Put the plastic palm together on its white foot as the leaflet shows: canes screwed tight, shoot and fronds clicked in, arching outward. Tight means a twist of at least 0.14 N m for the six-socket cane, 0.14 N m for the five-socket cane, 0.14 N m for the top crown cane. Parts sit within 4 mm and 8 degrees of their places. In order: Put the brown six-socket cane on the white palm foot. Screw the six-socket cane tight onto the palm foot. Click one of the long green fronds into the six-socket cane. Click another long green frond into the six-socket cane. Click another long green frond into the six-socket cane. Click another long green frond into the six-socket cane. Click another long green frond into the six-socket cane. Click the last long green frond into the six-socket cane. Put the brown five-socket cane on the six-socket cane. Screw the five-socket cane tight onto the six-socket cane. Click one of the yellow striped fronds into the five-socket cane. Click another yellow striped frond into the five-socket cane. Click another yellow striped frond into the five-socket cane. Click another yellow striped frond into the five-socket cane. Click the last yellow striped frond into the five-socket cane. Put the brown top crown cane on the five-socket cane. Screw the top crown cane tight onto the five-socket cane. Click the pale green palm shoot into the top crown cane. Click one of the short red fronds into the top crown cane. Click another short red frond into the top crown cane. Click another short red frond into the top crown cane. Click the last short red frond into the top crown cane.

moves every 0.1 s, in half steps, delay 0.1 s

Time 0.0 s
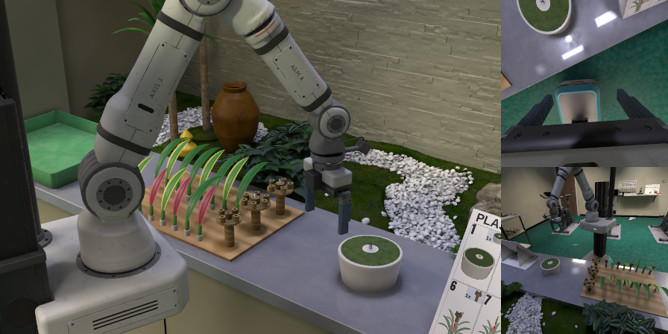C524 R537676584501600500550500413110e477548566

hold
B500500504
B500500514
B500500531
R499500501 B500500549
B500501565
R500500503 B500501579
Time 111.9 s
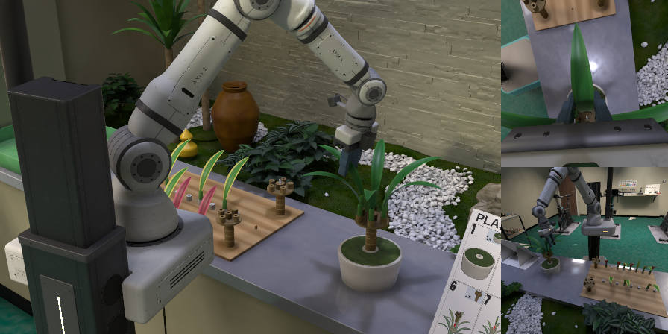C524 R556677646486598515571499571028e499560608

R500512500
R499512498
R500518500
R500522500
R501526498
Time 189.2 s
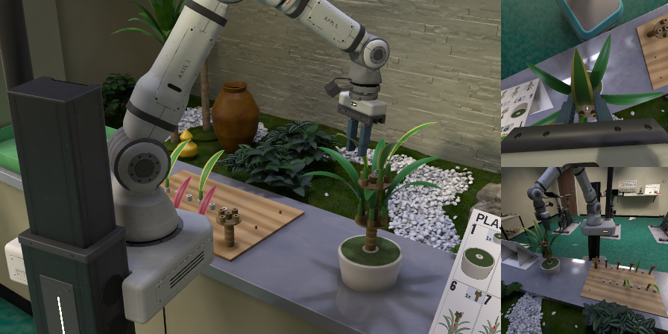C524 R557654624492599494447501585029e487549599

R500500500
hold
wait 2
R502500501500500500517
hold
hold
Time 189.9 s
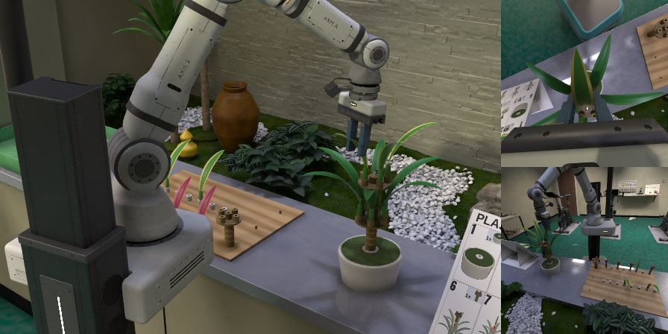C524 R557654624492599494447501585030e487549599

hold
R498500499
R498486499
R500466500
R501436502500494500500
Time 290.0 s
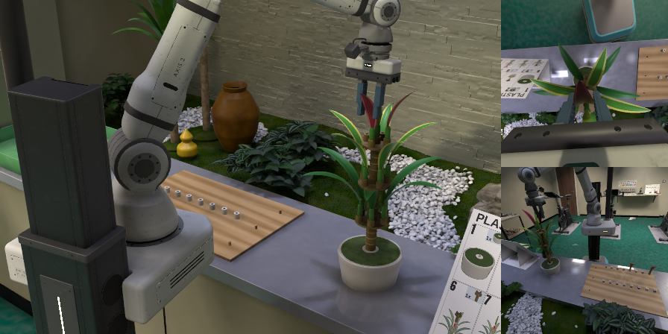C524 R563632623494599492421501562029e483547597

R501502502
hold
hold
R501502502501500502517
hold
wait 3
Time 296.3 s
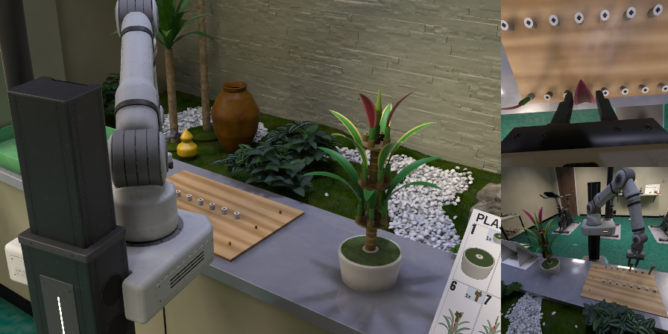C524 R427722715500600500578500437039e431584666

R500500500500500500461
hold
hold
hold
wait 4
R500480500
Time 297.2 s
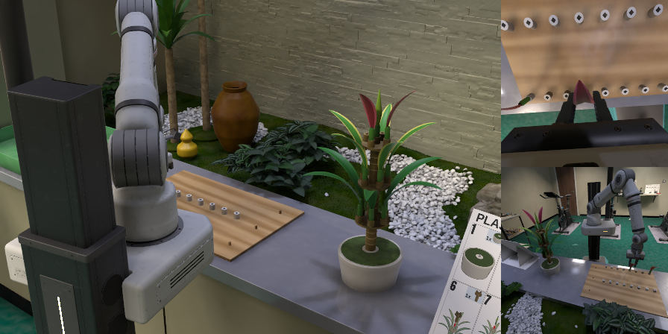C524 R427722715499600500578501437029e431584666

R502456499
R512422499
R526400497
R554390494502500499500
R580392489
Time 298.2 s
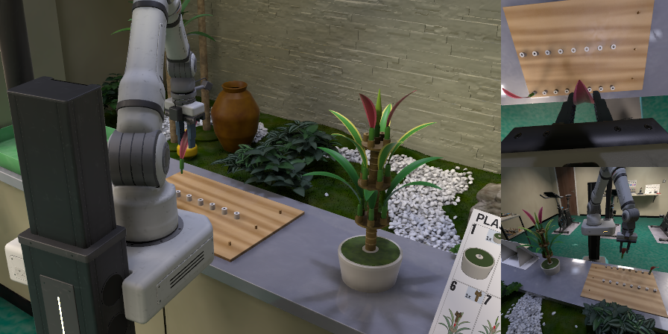C524 R454682711500600502578501437029e447558643

R621430474501500498500
R622432470
R622434468501500498500
R623436465501500498500
R624438461
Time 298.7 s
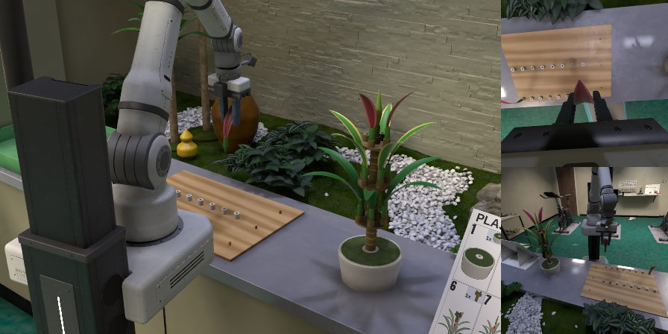C524 R486663703501600504578501437029e459551630

R624440459501500498500
R623442457
R622444453501498498500
R623446449
R622448445501500498500
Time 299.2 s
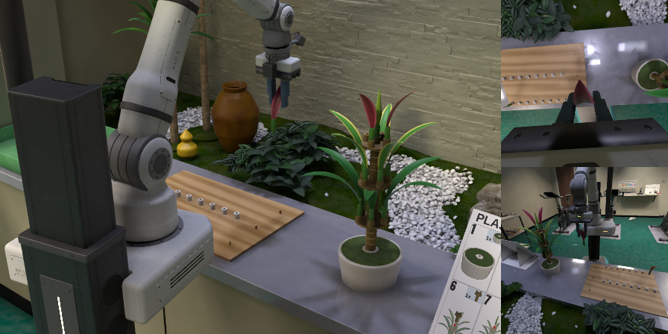C524 R519647692502600506578502438029e468549621

R619450442501500498500
R616452438501500498500
R614452432501500498500
R613454427501500498500
R609458419501500498500
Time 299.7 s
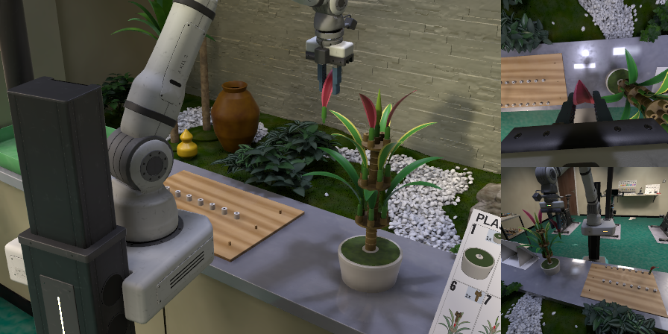C524 R550634676504600507579502438029e479550614

R601464413
R587468409501500498500
R564478413
R539488419
R515498440
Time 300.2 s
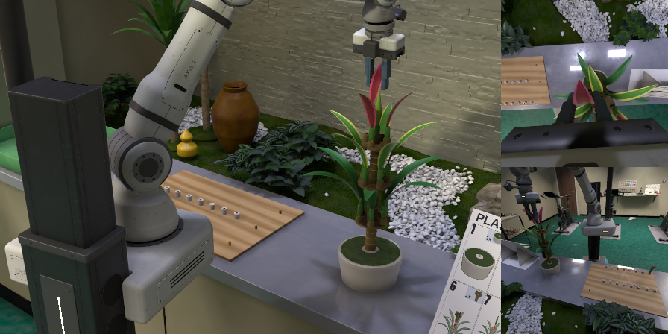C524 R574625653505599509579502438029e490553606

R500504461
R495504481
hold
R500498500
hold
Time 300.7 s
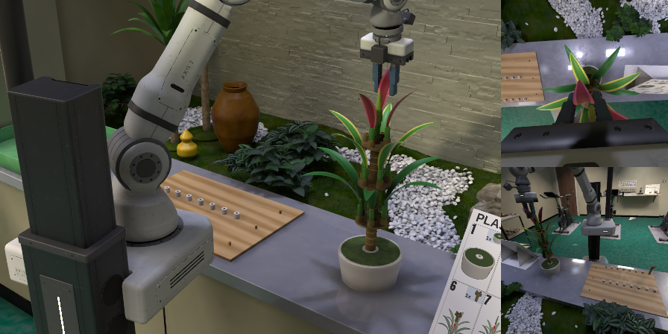C524 R576625644505599509579501438028e489551602

R500500500
R501502498
R504502493
R506504490
R506504490499498498500
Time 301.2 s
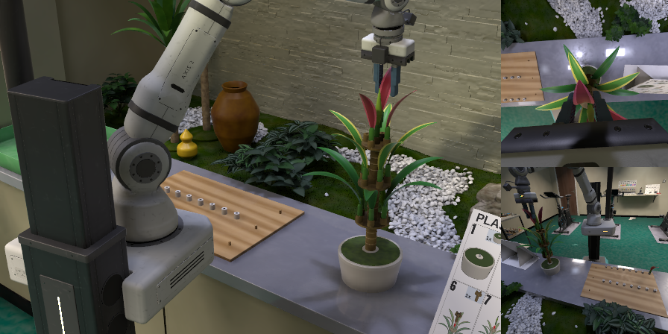C524 R576625643505599509579501438028e489551602

R504506491
R502506493
R501506496
R501508498
R500510500
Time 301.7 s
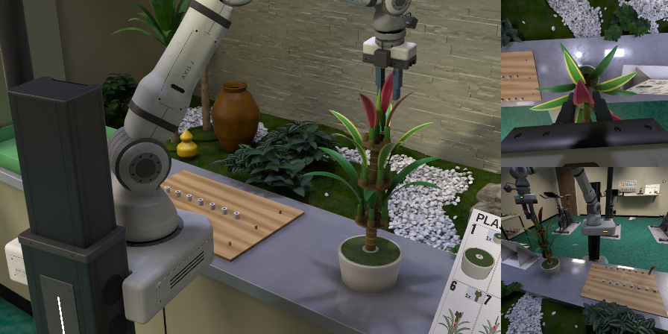C524 R577627641506599508579500439028e489551601

R500512500
R500512500
R500512500
R500512500
R500512500
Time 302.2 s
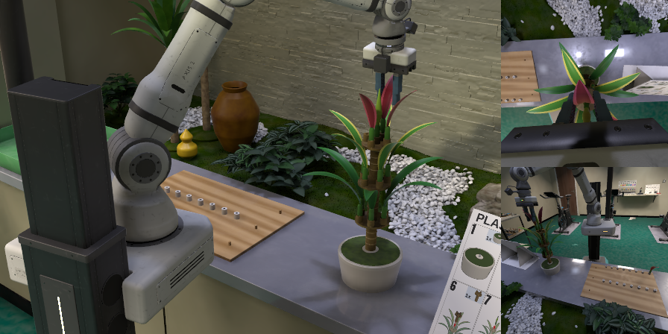C524 R577630641506599508579500439028e490552601

R500512500
R500512500
R500514500
R500520500
R500524500
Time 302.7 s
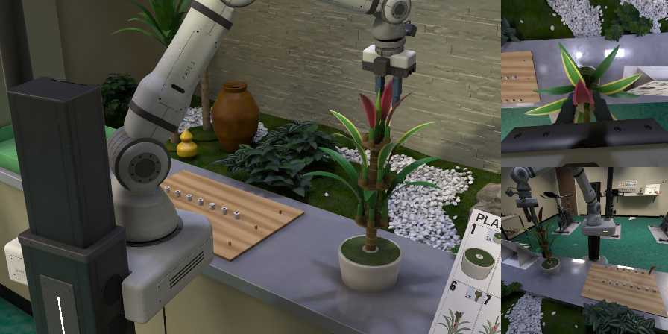C524 R577631641506599509579500439029e490552602

R499528498
R499532498
R500502500
R500502500499500502500
hold
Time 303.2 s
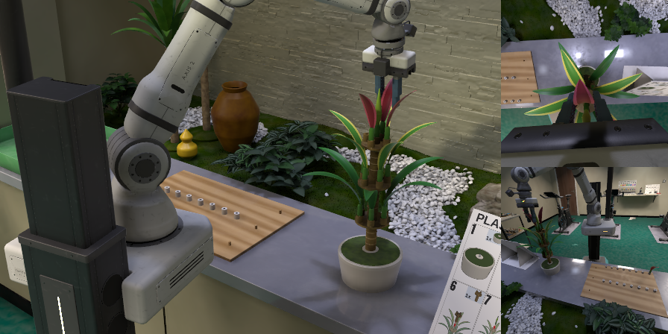C524 R577632641506599509579500439029e490552602

hold
hold
hold
R498496499
R498492501
R500492500501500502500
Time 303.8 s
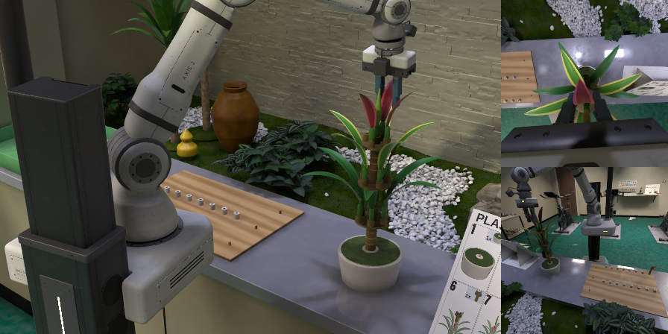C524 R577632641506599509579500439029e490552601

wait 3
R498496501
R498500501
hold
hold
R500502500501500502518
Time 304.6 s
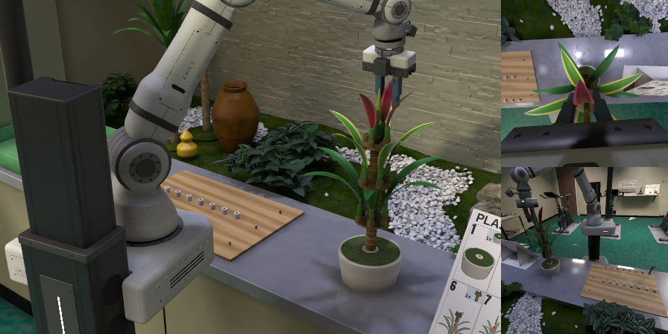C524 R577632641506599508579500439028e490552602

hold
hold
hold
hold
hold
R498488501
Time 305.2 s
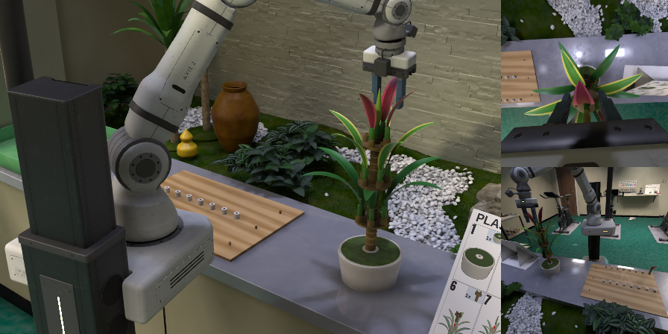C524 R577632641506599508579501439046e491552602

R498470501
R500440500
R500410500
R498388501500500500493
R491376504
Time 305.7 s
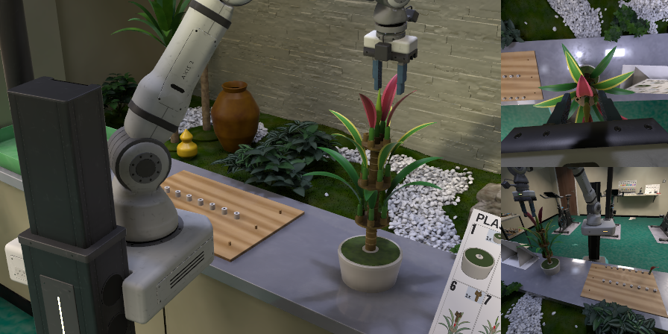C524 R577620641505599509579501439046e489551601

R476382512
R455400524
R429426537
R406456552498500501500
R390484560
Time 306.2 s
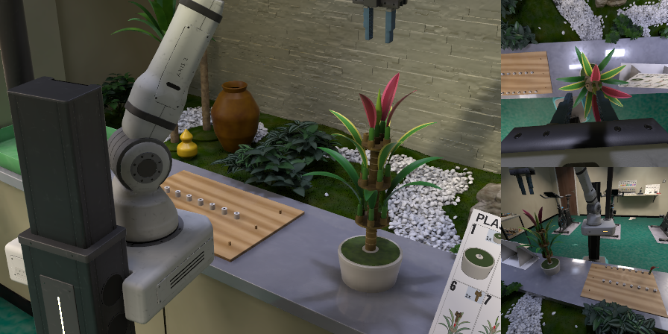C524 R568593646506599509579501439039e482547601

R384506562
R382524562499502502500
R384536562
R386544561499500502500
R387550559
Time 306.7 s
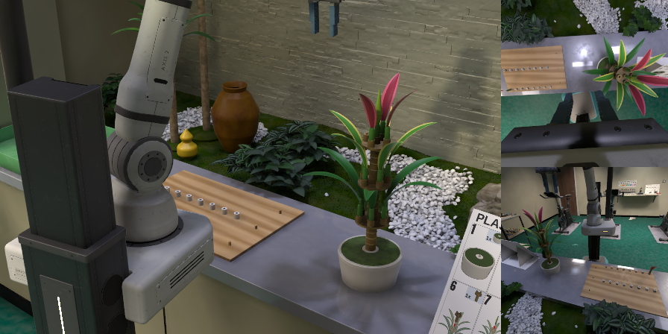C524 R538595662505600507579500438039e463540600

R391554558
R394558559499500502500
R394562559
R393564557499500502500
R393566555
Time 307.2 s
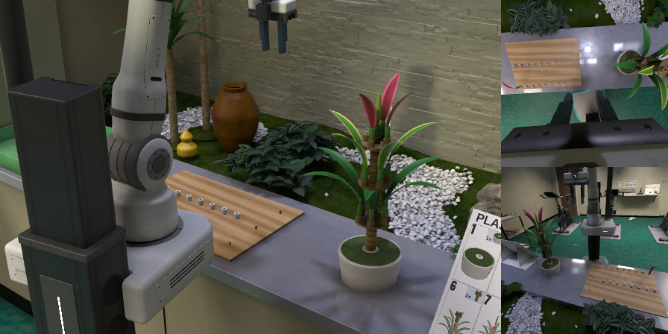C524 R509610678504600505579500438039e454539600

R395568557
R397570556499502502500
R399570556
R399572556
R399574556501500502500
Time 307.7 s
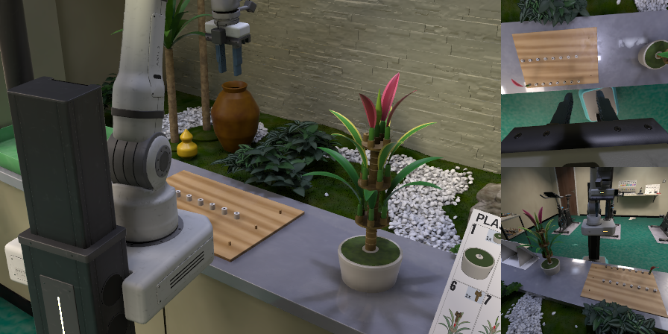C524 R482628693503600504578500438039e450540608

R399576556499500502500
R401578555
R401578555
R401578555501500502500
R401580555499500504500
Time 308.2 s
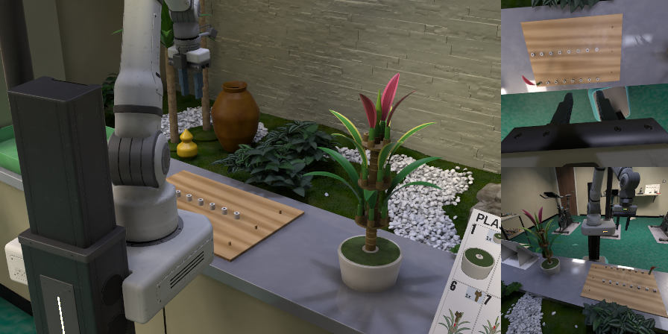C524 R455647707503600502578499438039e444546624

R403582555
R405582554
R405582554
R405586554501500502500
R405586554499502502500
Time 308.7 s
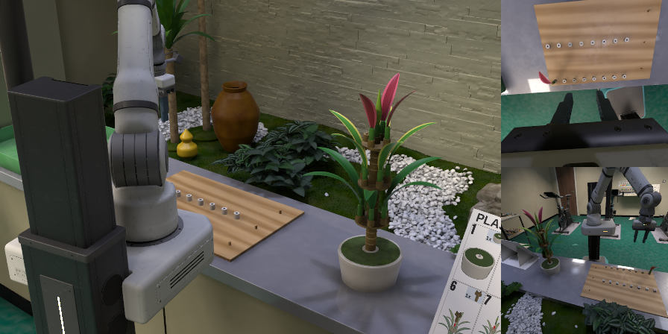C524 R429668721501600501578500437039e435558643

R408586551
R412584550
R423578545
R437568537
R455552526501500502500
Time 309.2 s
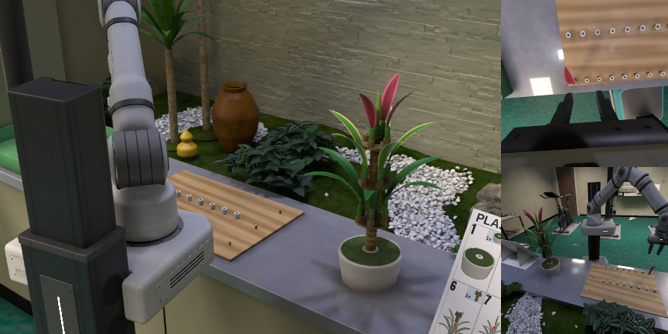C524 R406690733501600500577500437039e422577660

R472538518
R486524510
hold
hold
hold
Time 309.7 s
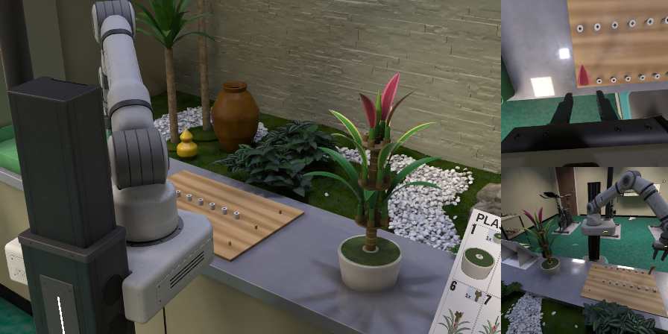C524 R399699737500600500577500437039e418586664

R500514500
R498530501
R498550499
R498562501
R499566498
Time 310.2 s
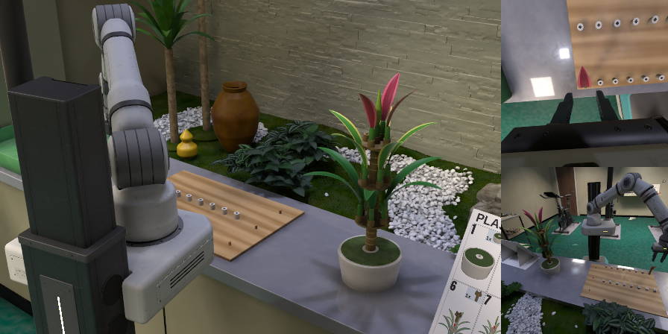C524 R399705737500600500577500437039e417589666

R500560500
R500548500
R500538500
R500524500
R500516500
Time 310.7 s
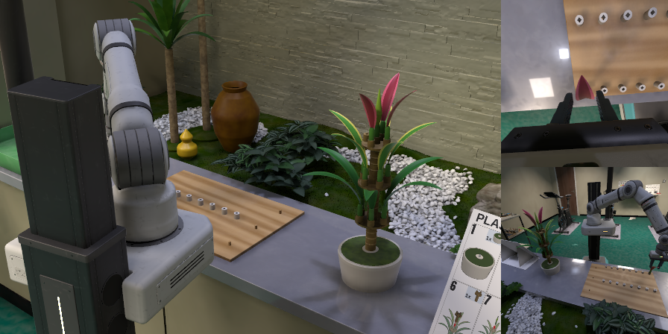C524 R398719737500600500577500437039e416599670

R500506500
hold
hold
R500500500500500500461
R500500500
hold
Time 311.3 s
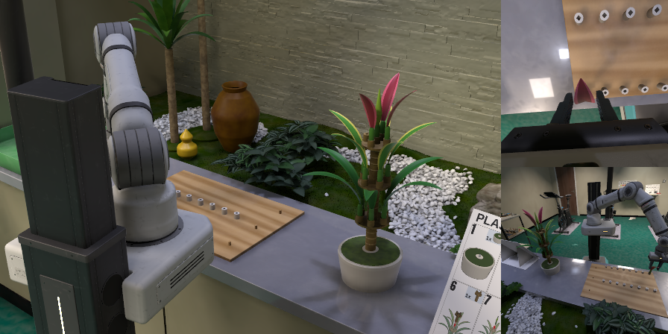C524 R399721737500600500577500437039e416600671

hold
hold
hold
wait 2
R500480500
R502458499500498500500
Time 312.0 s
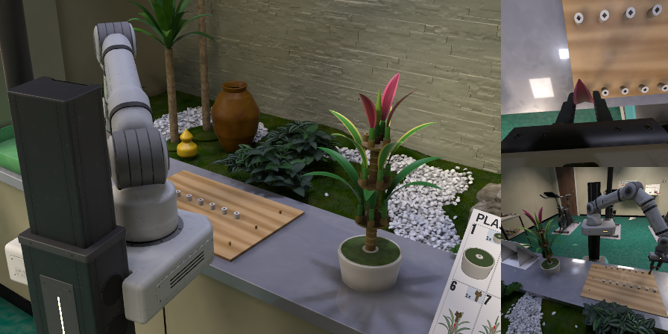C524 R399721737500600500577500437029e416600671

R509424494500494500500
R521406484499490498500
R544394472499484498500
R569396457500480500500
R587404446500476500500
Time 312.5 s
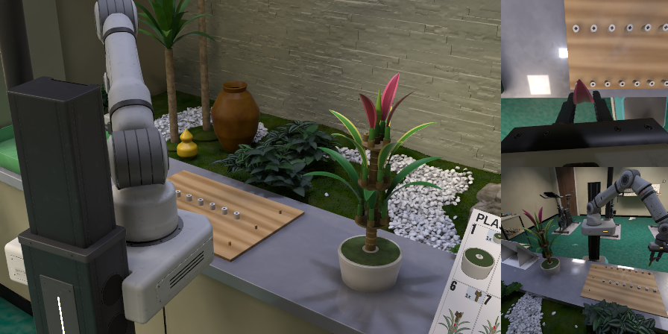C524 R405699733500600501583500444029e419584664

R594414440500472500500
R599424436499470498500
R603428435501470498500
R604432433501470498500
R606436433500468500500
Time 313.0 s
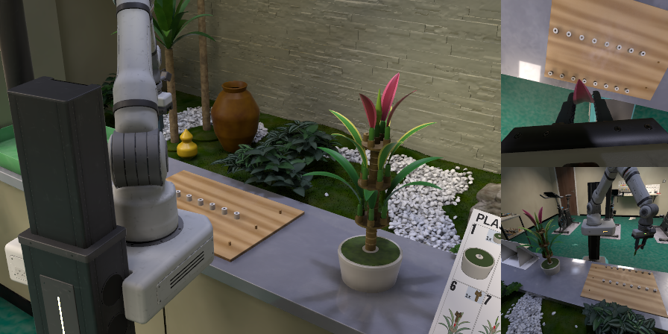C524 R430678717500600503594501467029e434561647

R608440432500466500500
R610442431502466499500
R610444431501464498500
R610446430501464498500
R610448430500464500500
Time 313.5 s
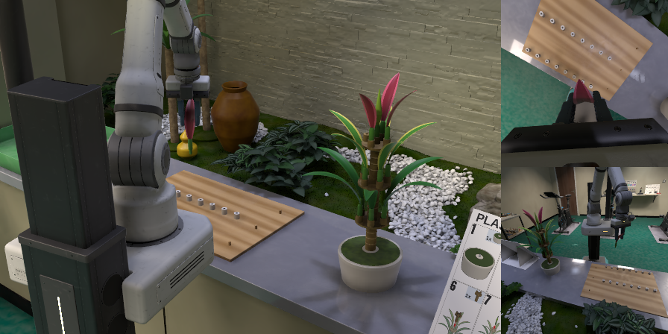C524 R459663699499600505600501498029e446547627

R612450429500464500500
R612452431502464499500
R612452431502464499500
R613452429502464499500
R613454429500464500500
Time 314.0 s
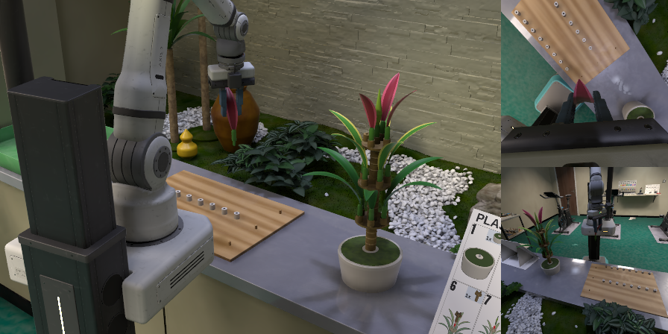C524 R487650681497600507595501530029e453541609

R613456429500466500500
R614456430502466499500
R615456428502468499500
R615458428500468500500
R615460428500470500500
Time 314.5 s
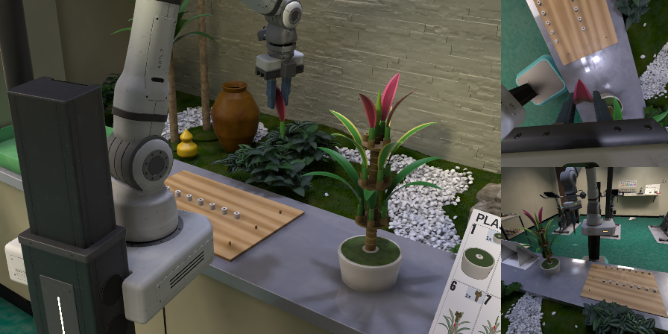C524 R517638662494600507582500557029e459539600

R615460428500472500500
R613462429500474500500
R608464432500476500500
R594470442500482500500
R576476453500486500500
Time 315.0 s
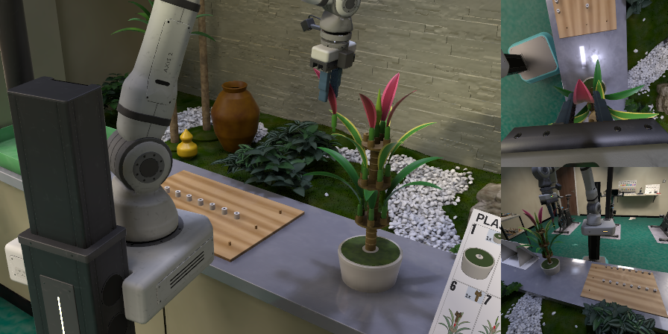C524 R545628644492599507566500575029e470542598

R553484467500490500500
R536490478500494500500
R518496489
hold
R500500500
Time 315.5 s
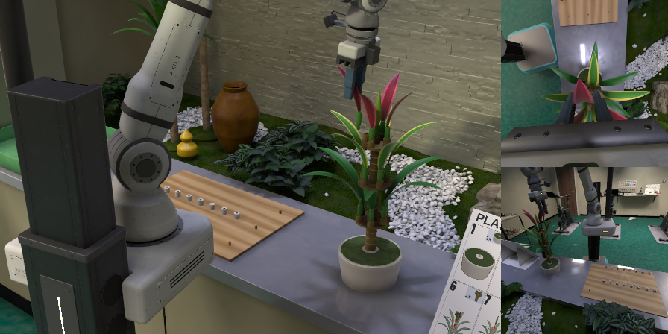C524 R555624637491599506561500579029e478545597

hold
R500500500
R504502501
R507502504
R509502504
R511502503
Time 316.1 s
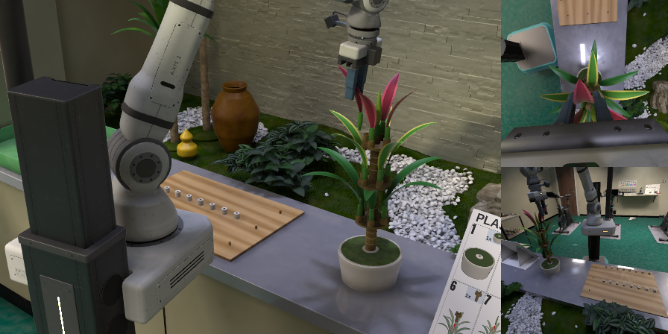C524 R556625638491599506561501579029e479545597

R511502503
R512504505
R510506506
R509504504
R507502502
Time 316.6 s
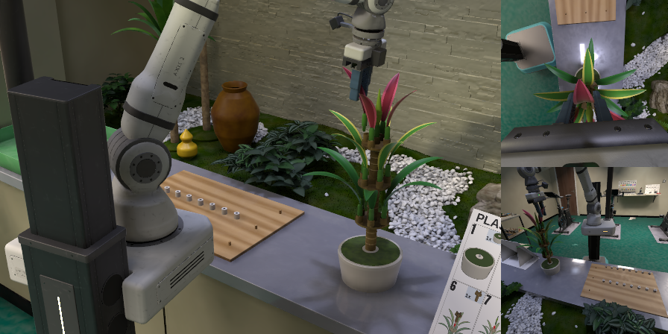C524 R559626639491599506561501579029e481546599

R507504502
hold
R504504501
R502504501
R502508499
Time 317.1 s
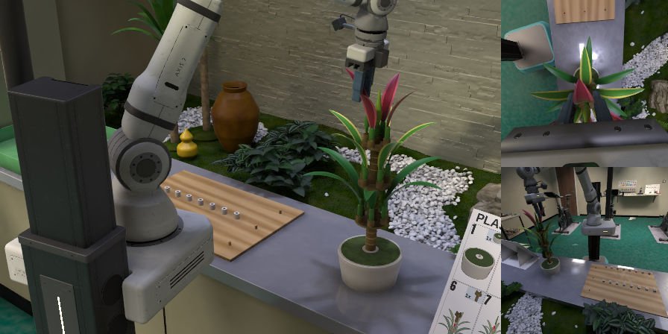C524 R561627639491599506561500579029e483547599

R500510500
R500510500
R498510501
R498512501
R500512500
